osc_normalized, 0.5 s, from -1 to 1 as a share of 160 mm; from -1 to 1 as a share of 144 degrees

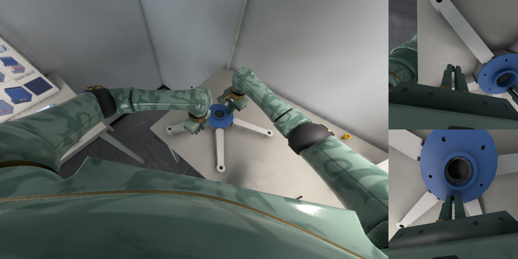R 538 -95 64, 0 0 -100, 65 76 0, 8. L 380 50 92, 0 -1 -100, 86 -51 1, 8. Base. Camera 114 12 617, 45 9 -89, 19 -98 0

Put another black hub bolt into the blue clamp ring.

[-0.001, 0.000, 0.000, 0.001, -0.005, -0.400, 1.00, 0.000, 0.000, 0.000, 0.000, 0.000, 0.000, 1.00, 0.000, 0.000, 0.000]
